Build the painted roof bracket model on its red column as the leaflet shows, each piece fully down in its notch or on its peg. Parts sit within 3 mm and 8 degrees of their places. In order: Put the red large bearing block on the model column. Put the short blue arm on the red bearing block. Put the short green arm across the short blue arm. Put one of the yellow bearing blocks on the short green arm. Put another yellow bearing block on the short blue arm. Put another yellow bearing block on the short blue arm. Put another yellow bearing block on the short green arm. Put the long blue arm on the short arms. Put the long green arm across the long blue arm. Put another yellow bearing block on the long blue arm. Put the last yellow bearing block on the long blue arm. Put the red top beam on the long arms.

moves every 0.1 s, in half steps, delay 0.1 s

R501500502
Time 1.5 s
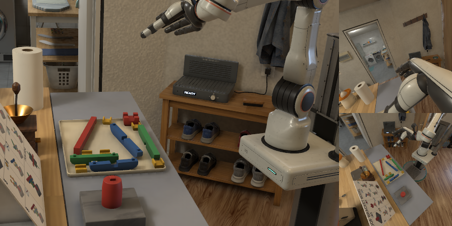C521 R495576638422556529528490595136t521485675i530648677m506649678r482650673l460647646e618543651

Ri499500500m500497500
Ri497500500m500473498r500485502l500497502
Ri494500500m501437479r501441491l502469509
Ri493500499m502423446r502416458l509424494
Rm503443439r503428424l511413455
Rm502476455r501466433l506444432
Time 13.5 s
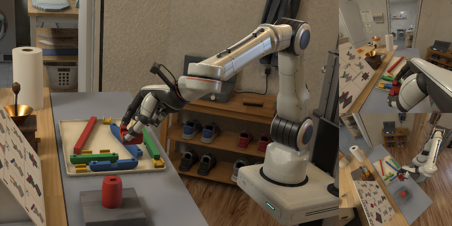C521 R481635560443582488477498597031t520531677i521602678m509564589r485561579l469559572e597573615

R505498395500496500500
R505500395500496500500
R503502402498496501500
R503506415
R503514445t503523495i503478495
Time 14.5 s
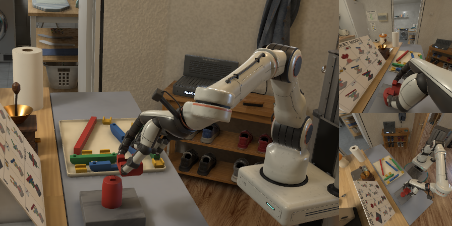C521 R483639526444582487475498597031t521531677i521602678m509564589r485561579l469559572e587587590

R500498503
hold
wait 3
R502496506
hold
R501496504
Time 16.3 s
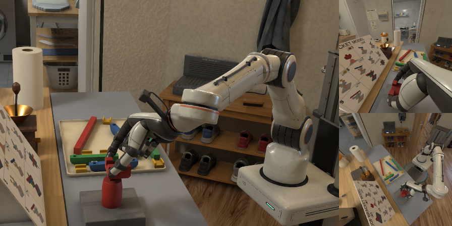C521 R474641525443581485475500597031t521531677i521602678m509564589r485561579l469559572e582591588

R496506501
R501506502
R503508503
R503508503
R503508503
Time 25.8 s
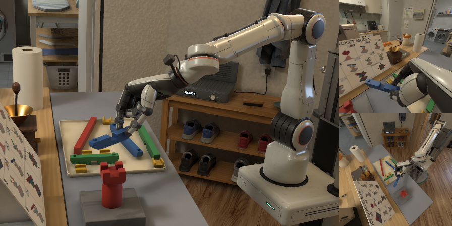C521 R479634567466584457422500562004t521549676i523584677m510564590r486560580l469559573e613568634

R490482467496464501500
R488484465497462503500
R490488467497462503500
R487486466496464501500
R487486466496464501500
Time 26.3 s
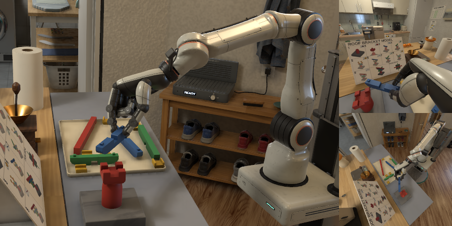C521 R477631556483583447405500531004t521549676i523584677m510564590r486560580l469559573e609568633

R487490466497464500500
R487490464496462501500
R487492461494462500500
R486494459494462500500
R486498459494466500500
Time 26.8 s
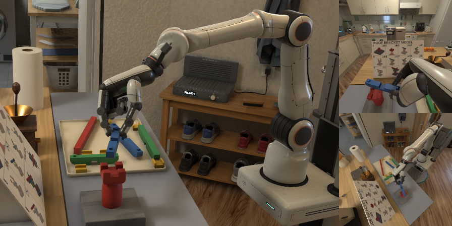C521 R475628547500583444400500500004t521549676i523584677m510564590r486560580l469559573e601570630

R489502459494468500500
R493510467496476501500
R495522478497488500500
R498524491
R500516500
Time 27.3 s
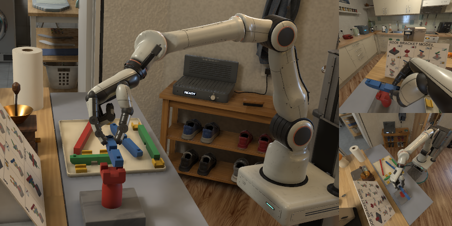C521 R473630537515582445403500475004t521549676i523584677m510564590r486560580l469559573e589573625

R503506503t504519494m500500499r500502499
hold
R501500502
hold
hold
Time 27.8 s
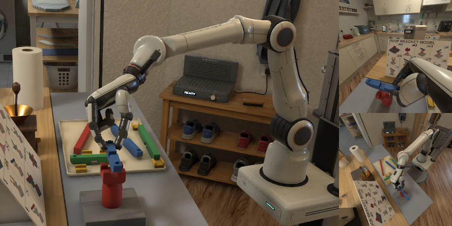C521 R472633536515582444403501475004t522549676i523584677m510564589r486561579l469559573e588573625

R501504504501498502500
R500508506503496503500
R500510506
R501508504
R503508503
R501508502
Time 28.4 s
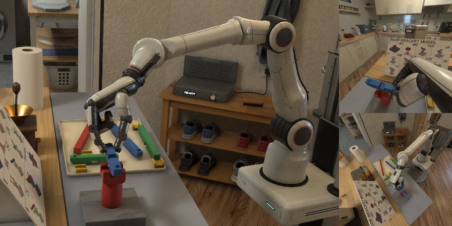C521 R472635537515583446404500474004t522549676i523584677m510564589r486561579l469559573e588574625

R501510502
R501510502
R501510502
R503510503
hold
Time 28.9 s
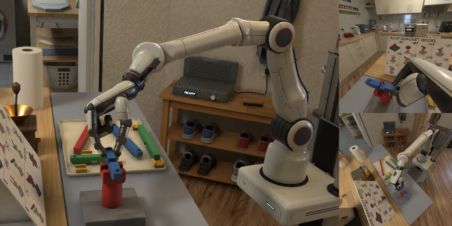C521 R472639537515583446404500474004t522549676i523584677m510564589r486561579l469559573e587574625

R501500502
hold
hold
R501498502501500502500t502515495i502485495
Rt501505499i501495499
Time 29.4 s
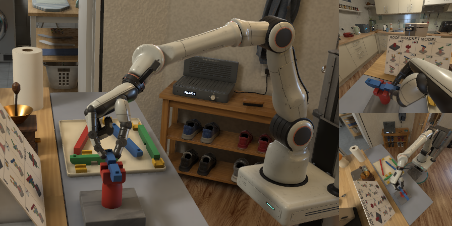C521 R472639537514583446404500474004t522549676i523584677m510564589r486561579l469559573e587574625

Rt500499500i500501500
R501498502t500499500i500501500
Rt500498500i500502500
Rt500498500i499502500
Rt500494500i499506500m500499502r500499502l500499502
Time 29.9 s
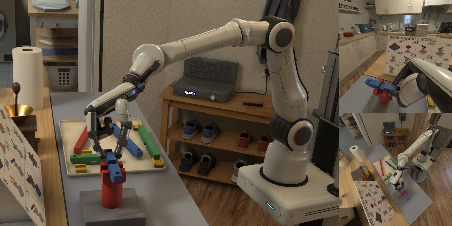C521 R472639537514583446404499474008t522546676i523587678m510564589r486561579l469559573e587574625

R503494503t500493500i499507500m500500503l501498505
R503480503m499498510r500497508l500498504
R501464504499502498500m499499507r500498505l501498508
R496454514499506498500m499499510r500498509
R489454528500512500500m500500507r500499507l501499506
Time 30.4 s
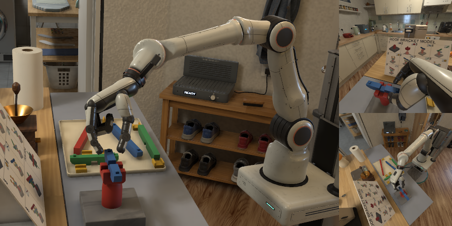C521 R472635538514583445403500475017t522539676i522595678m509561597r486558586l469556580e588574625

R484466537500522500500m500500507r500499506
R484488543500530500500l501500502
R486502541500534500500m500501502
R487504540500536500500
R487504537500536500500
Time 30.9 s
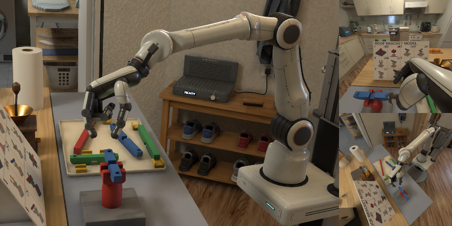C521 R466630549498582443400500503018t522539676i522595678m509562605r486557593l470556584e595571628

R487506537501536502500
R487506537501536502500
R489508536501536502500
R488508535501536502500
R488510532500536500500
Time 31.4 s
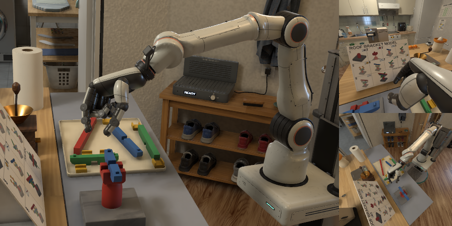C521 R461632559479581446407500536018t522539676i522595678m509562605r486557593l470556584e600570629

R486510533500536500500
R488512535501536502500
R488514535501536502500
R486516533500536500500
R486516533500536500500
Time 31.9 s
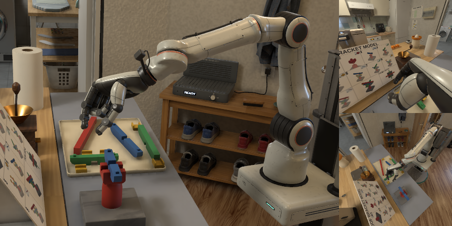C521 R457634567463580453422500562018t522539676i522595678m509562605r486557593l470556584e599570628

R486518533503536500500
R485520534503536500500
R485520534501536502500
R486524533501536502500
R483528533501536502500
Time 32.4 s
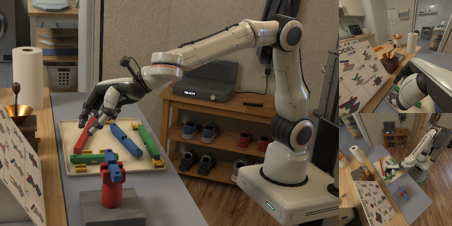C521 R451639577449580468447500585018t522539676i522595678m509562605r486557593l470556584e593572623

R482536537500536500500
R482544537500534500500
R483556536501528502500
R488568532501520502500
R493558519
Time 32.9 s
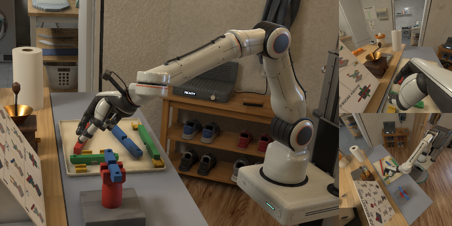C521 R445654588442580485475500597018t522539676i522595678m509562605r486557593l470556584e581578616

R499542508
R503520503500502500500
hold
hold
hold
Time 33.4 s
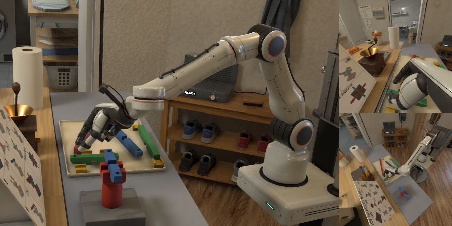C521 R445659589441579486477500597018t522539676i522595678m509562605r486557593l470556584e579579616

hold
R501514502
R501528502
R501534502
R504530502
R504524502
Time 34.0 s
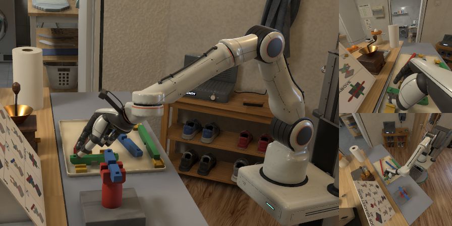C521 R445665589441580486477500597018t522539676i522595678m509562605r486557593l470556584e578580615

R501516502
R501508502
hold
R501498502
hold
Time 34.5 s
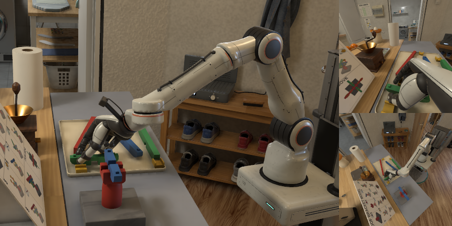C521 R445669589441580486477500597018t522539676i522595678m509562605r486557593l470556584e577581614

Rt500501500i500498500
Rt500507500i500493500
Rt500510500i501489500
Rt500510500i501489500
Rt499509500i500493500
Rt500500499i500497499
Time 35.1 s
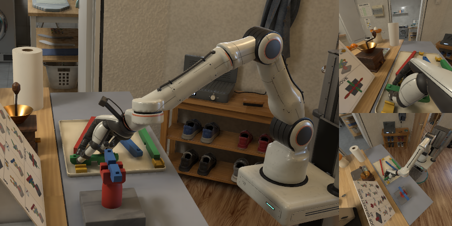C521 R445669589441580486477500597005t522547676i523585679m509562605r486557593l470556584e577581614

Rt501508497i502489496m500500497r500500497l500500498
Rt502516494i503481493m500499495r500500496l501500496
Rt502521493i503480492m500499495r500500496
Rt502521493i503480493m500500495r500500496l501501496
Rm500500495r500500496l501501496
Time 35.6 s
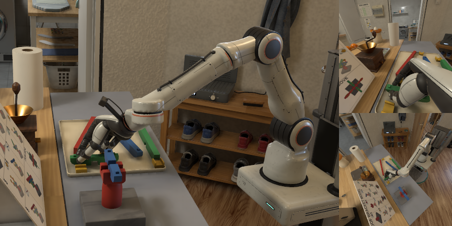C521 R445669589441580486477500597003t522548676i522583677m509561601r486557589l470556581e577581614

Rr500501496
Rm500500496r500501496l500501497
R501496502m500500496r500501496l500501497
R501484502
R501466502m500500496r499501497l500501497
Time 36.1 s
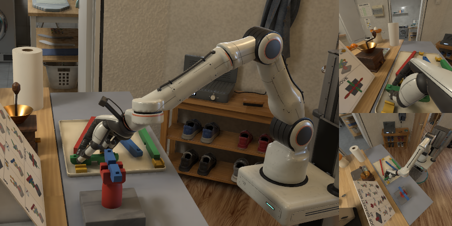C521 R445669589441580486477500597003t522548676i523583678m509562595r486558584l470558576e577581614

R501442502
R502424499m500501497r499502498
R505414485m500501497r500502498l500501499
R509408471
R515412453502500499500
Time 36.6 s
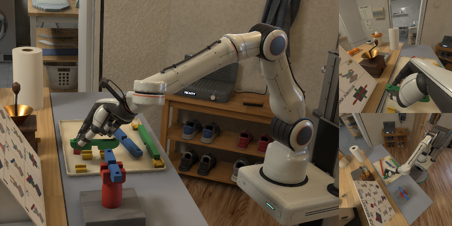C521 R446653588441579485477500597004t521548676i523583678m509563590r486559580l469559573e581578616

R517420440
R520432428
R523442422
R526448414502498499500
R526454411500498497500
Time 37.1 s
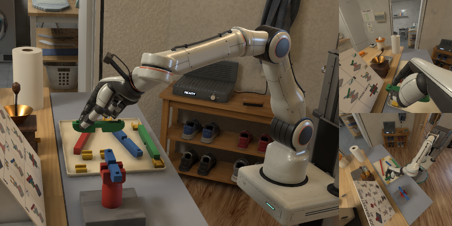C521 R451631569442580486477500597004t521548676i523583678m509563589r486560580l469559572e581580608

R527460408
R527468408
R527472406500498500500
R527478406502498499500
R526484411
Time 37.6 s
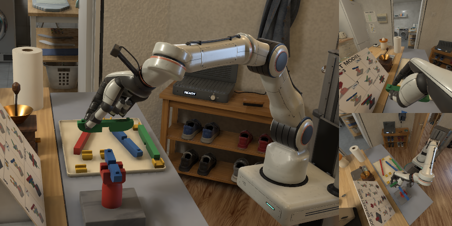C521 R459622544444581486476500597004t521548676i523583678m509563589r486560580l469559572e577591593

R524490418
R521506429499500498500
R517530440
R510542457
R506540482
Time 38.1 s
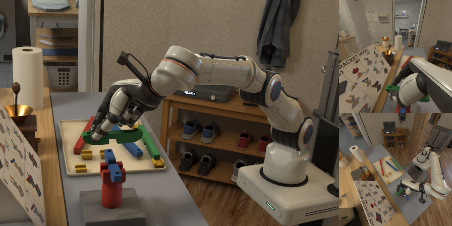C521 R465623525445582487476500597004t521548676i523583678m509563589r486560580l469559572e573605580

R502528499
R503516503
R503506503
hold
hold
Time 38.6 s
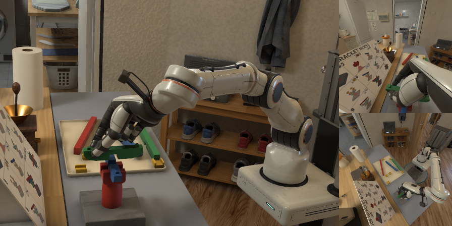C521 R465630522445582486476500597004t521548676i523583678m509563589r486560580l469559572e574604580

hold
hold
hold
R501498504
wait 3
R503500503500500503500
R505504503498500504500
R505504503
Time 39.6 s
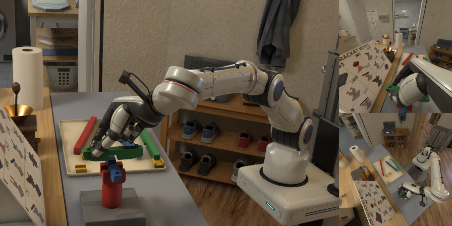C521 R465630523444581486476500597004t521548676i523583678m509563589r486560580l469559572e574603581

R503504503
R501508502500500500500
R503510503
R503508503
R501508504
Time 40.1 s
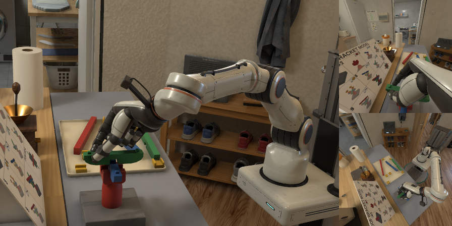C521 R466633522443581486476500597004t521548676i523583678m509563589r486560580l469559572e575601582

R501508504t503520494m500501500r499501499
R501508504
R503508503
R503510503
R503510503
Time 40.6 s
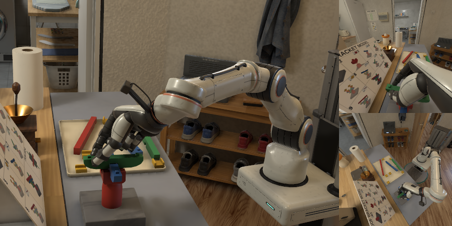C521 R466636522443581486476500597004t522548676i523583678m510564589r485561579l469560572e576600582

R501510504
R501512504
R503512503
hold
R503498503
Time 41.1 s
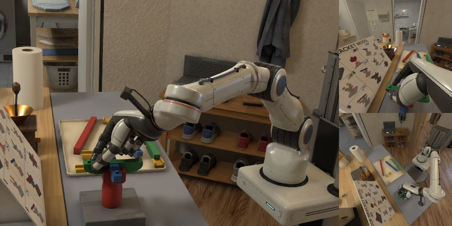C521 R466639523443581486476500597004t522548676i523583678m510564589r485561579l469559572e576600583

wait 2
Rt502515496i502485495
Rt501505499i501495499
Rt500499500i500501500
R500498503t500499500i500501500
Rt500498500i500502500
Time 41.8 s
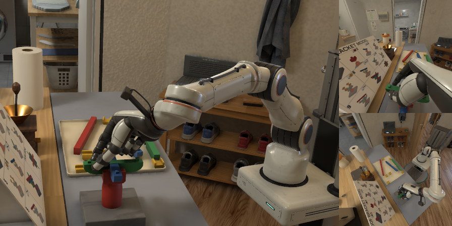C521 R466639523443581486476500597007t522546676i523585678m510564589r485561579l469559572e576600583

Rt500498500
Rt500494500i499507500m500499502r500499502l500499502
R503494503t500489500i499512500m500501505r501496504l500500504
R503480503t500489500i499513500m499500507r500498509l500498505
R501462507m500496508r500499506l501497508
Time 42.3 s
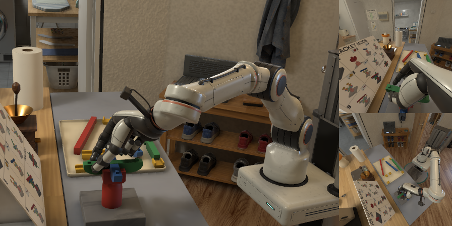C521 R466638523443581486476500597020t522538676i522594678m510564592r486558582l468559575e576600583

R497452527m499498509r500500504
R489456552m500500505r500500503l501500504
R484472580498502501500m500502505r500500503l501500502
R483492599m500500503r500500503l501500502
R482506608m500500503r500500503
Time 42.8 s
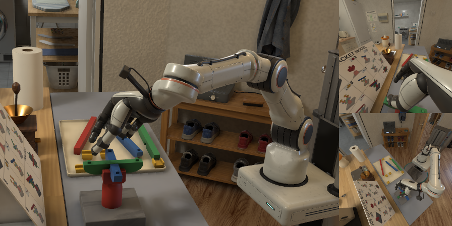C521 R463630535442581486477500597027t521533676i522600678m509563602r486558590l469556583e579590593

R482510611500502500500m500500502r500500503l500499502
R482514608500504500500m500500502
R482518608
R482524605501504502500r500500501l501500500
R481526604
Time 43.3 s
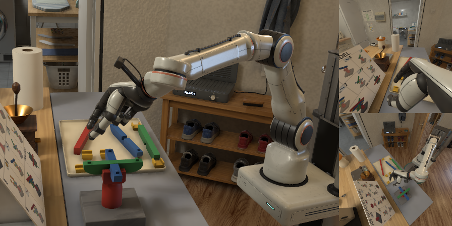C521 R457634564442580486478501597027t521533676i522600678m509562605r486557593l469555585e584579610

R481532604
R483536599500504500500
R483546597
R485556590
R489566576
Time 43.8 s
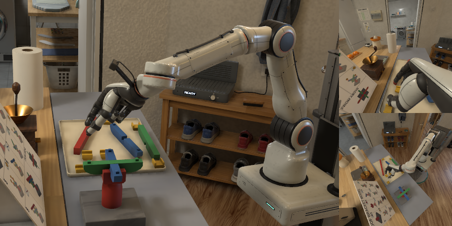C521 R452645590441580487479501598027t521533676i522600678m509562605r486557594l470555585e587575619

R493570556
R498562531
R500546513
R501522502
hold
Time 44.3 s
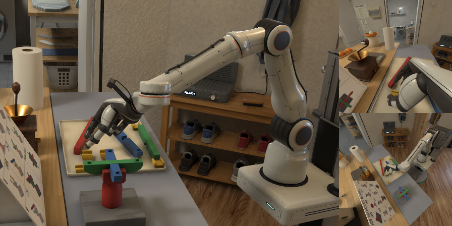C521 R450660600441580487480500598027t521533676i522600678m509562605r486557594l470555585e584576620

R503498500500502500500
hold
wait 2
R501498502
hold
hold
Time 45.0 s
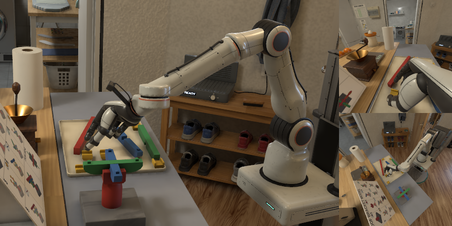C521 R450661600441580488481500598027t521533676i522600678m509562605r486557594l470555585e584576620

R502498499
hold
hold
hold
R501514502
R501530502
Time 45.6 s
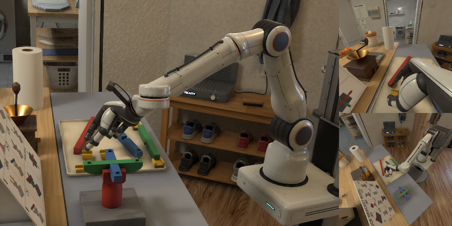C521 R450662600441580488481500598027t521533676i522600678m509562605r486557594l470555585e583576620

R501536502
R501528502
R503524503
R503518503
R501508502
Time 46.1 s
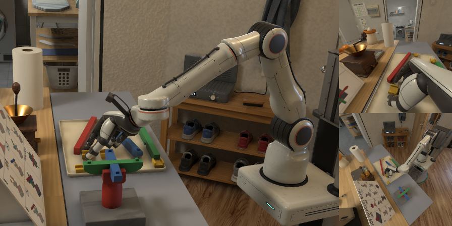C521 R450670600441580488481500598027t521533676i522600678m509562605r486557594l470555585e581578618

hold
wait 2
Rt500505501i500494500
Rt500510501i500488500
Rt500511500i500488500
Rt500503499i500496499
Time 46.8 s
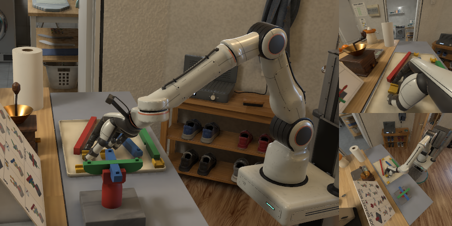C521 R450670600441580488481500598017t522539677i522593679m509562605r486557594l470555585e580578618

Rt500506498i500494498m500500497r500500498l500500498
Rt500510497i501490497m500499495r500500496l501500496
Rt501511498m500499495r500500496
Rm500500495r500500496l501501496
Rm500500495r500500496l501501496
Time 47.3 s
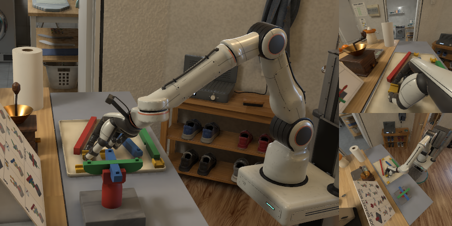C521 R450670600441580488481500598013t521541676i522590678m509561601r486557590l470555582e580578618

Rr500500496
Rm500500496r500501496l500501497
R501490502m500500496r500501496l500501497
R501474502
R503450500m500500496r499501496l500501497
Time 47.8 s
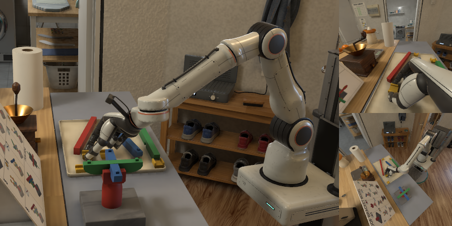C521 R450670600441580488481500598013t521542676i522590678m510562595r486558584l470557576e581578618

R503428497
R511414488m500501497r499501497l500501498
R521408472500498500500m500502498r500502498l500501498
R533412453
R543426439
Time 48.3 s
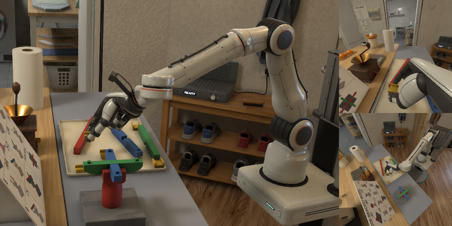C521 R452651597441580488480500598013t522542676i522590678m510563590r486559580l469559573e587574621

R549436428500498500500
R554446422
R557452419500498500500
R557460416500496500500
R559466415500496500500
